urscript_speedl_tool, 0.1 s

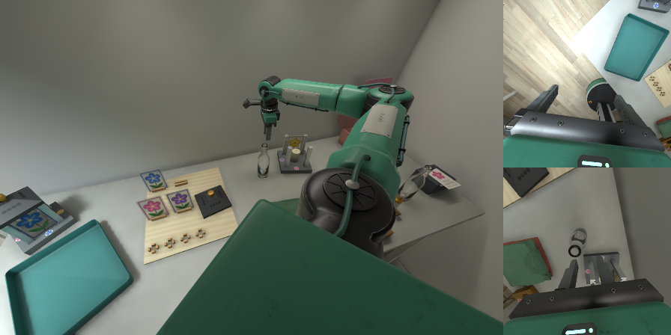R 71 480 700, 1 100 1, -12 -1 99, 36. L -659 257 -110, 0 100 0, 55 0 84, 110. Base. Head -57 44. Camera 719, 0 70 71, 100 0 0

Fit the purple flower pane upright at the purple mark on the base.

speedl(in_tool([0.220, -0.109, 0.001, 0.03, -0.03, -0.11]), a=5) # right
rq_move(171) # right
speedl(in_tool([0.000, 0.000, 0.000, 0.00, 0.00, 0.00]), a=5) # left
rq_move(0) # left
set_base([0.000, 0.000, 0.00])
set_head([0.00, 0.00])
